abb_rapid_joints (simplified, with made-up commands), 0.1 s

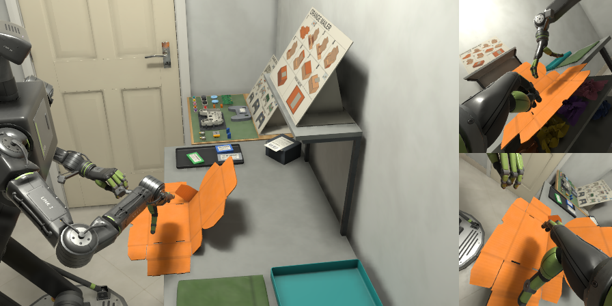R joints 48 43 -66 103 78 -59 -30, 418 -97 858, -1 -3 -100, 19 98 -3, 96, tips 15 -37 106, 21 130 107, 4 130 108, -12 131 104, -31 125 83. L joints -37 32 -25 129 -24 -6 33, 279 76 848, 53 -38 -76, -63 42 -65, 0, tips 14 -67 111, 21 -46 121, 5 -41 116, -12 -63 122, -28 -64 110. Torso joints 460. Base. Camera 476 -1337 1850, 13 85 -52, 99 -16 -1
T_ROB_R: MoveAbsJ [48.4,43.2,-65.5,103.4,77.8,-59.4,-30.2], v10, fine, tool0;
T_ROB_R: g_MoveTo 96.0;
T_ROB_R: Set_thumb [14.9,-36.6,106.5];
T_ROB_R: Set_index [21.1,129.6,106.8];
T_ROB_R: Set_middle [4.4,129.9,108.1];
T_ROB_R: Set_ring [-12.3,130.8,104.4];
T_ROB_R: Set_little [-30.8,125.1,83.1];
T_ROB_L: MoveAbsJ [-37.2,31.7,-24.5,129.0,-24.3,-5.5,33.4], v10, fine, tool0;
T_ROB_L: g_MoveTo 0.0;
T_ROB_L: Set_thumb [13.8,-67.0,110.6];
T_ROB_L: Set_index [20.6,-46.4,120.9];
T_ROB_L: Set_middle [5.0,-40.5,116.1];
T_ROB_L: Set_ring [-12.4,-63.4,121.9];
T_ROB_L: Set_little [-28.4,-63.6,109.7];
Set_torso [460.3];
Set_base [0.0,0.0,0.0];

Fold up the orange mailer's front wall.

T_ROB_R: MoveAbsJ [48.5,37.5,-66.6,92.6,81.9,-59.4,-43.8], v500, fine, tool0;
T_ROB_R: Set_thumb [14.8,-36.8,106.3];
T_ROB_R: Set_index [21.0,129.4,106.9];
T_ROB_R: Set_middle [4.4,130.5,108.1];
T_ROB_R: Set_ring [-12.3,130.4,104.7];
T_ROB_R: Set_little [-31.5,125.2,83.2];
T_ROB_L: MoveAbsJ [-38.1,35.0,-21.6,122.5,-22.9,7.6,34.6], v300, fine, tool0;
T_ROB_L: g_MoveTo 26.3;
T_ROB_L: Set_thumb [13.0,-28.1,124.3];
T_ROB_L: Set_index [21.6,-66.2,125.5];
T_ROB_L: Set_middle [2.5,-66.4,124.8];
T_ROB_L: Set_ring [-12.5,-65.9,121.9];
T_ROB_L: Set_little [-28.3,-65.9,109.5];
Set_base [0.2,0.1,0.0];
